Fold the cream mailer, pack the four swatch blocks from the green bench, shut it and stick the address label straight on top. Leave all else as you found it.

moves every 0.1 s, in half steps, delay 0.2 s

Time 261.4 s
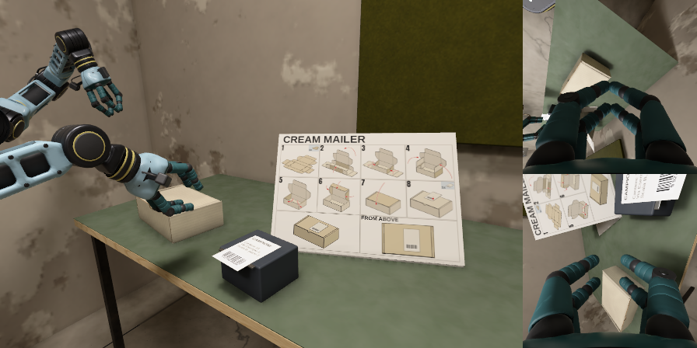C515 R456549397556559559460581457028t518478631i519522631m481522631r481478631e374531312 L379508498536593508518484597000t518506630i519493631m481495631r481508630e305484539

hold
hold
hold
hold
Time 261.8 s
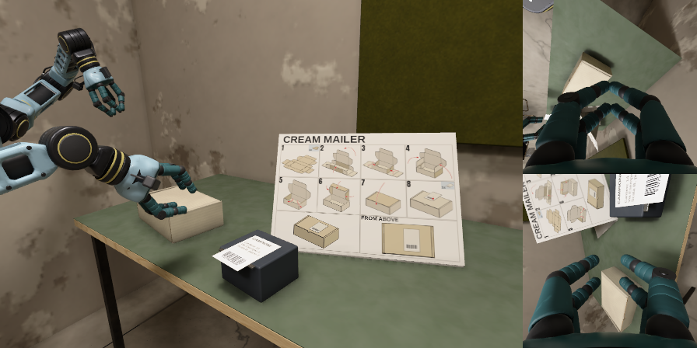C515 R455550394557559557458581458028t518478631i519522631m481522631r481478631e367531312 L380508497536593507521484597000t518506630i519493631m481495631r481508630e309484542

hold
hold
hold
R516512457
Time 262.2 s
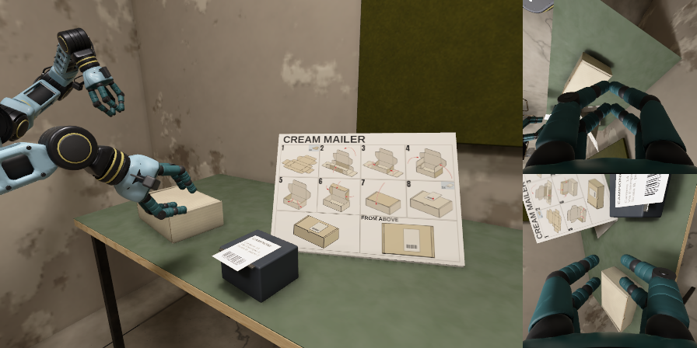C515 R455549394557559557458581458028t518478631i519522631m481522631r481478631e367531312 L380508497537593507521484597000t518506630i519493631m481495631r481508630e308484542

R533526416
R547536385500502500500
R550540376
R551540374
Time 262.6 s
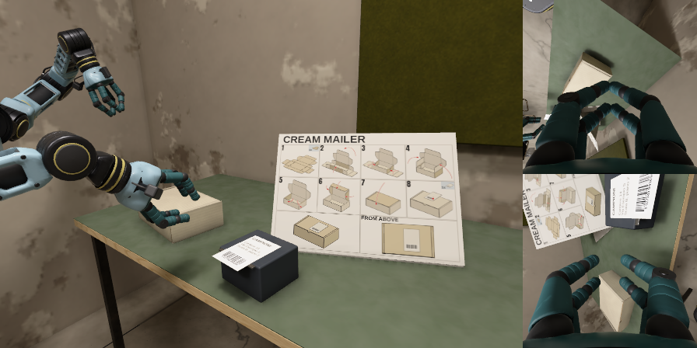C515 R459553384557559557458581458028t518478631i519522631m481522631r481478631e365530310 L380508497537593507521484597000t518506630i519493631m481495631r481508630e308484542

R547538383501502498500
R532526418
hold
R503502486498502499500
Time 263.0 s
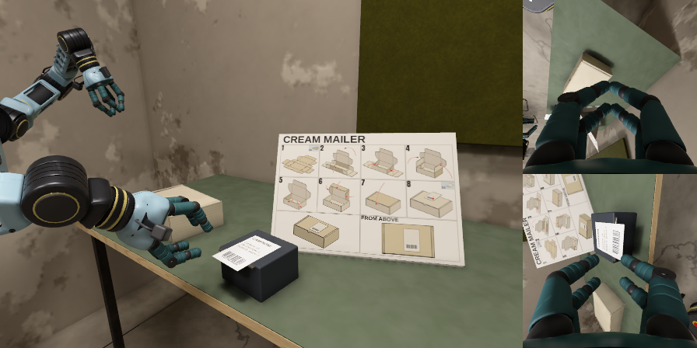C515 R467560364557558558458581459028t518478631i519522631m481522631r481478631e363531309 L380508497537593507521484597000t518506630i519493631m481495631r481508630e308484542

hold
R497498501
hold
R505520508
